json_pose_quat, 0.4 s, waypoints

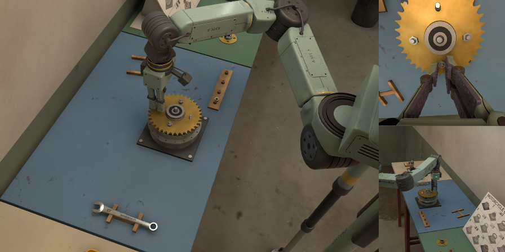R 677 12 110, 0 -1 -100, -7 100 -1, 13. Base. Camera 337 621 903, 23 -57 -79, -89 -46 8
{"arm": {"position": [0.677, 0.012, 0.110], "rotation": [0.000, 0.036, -0.999, 0.003], "gripper": 0.013}, "base": [0.000, 0.000, 0.000]}

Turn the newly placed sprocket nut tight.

{"arm": {"position": [0.675, 0.009, 0.110], "rotation": [-0.002, -0.371, -0.929, 0.003], "gripper": 0.023}}
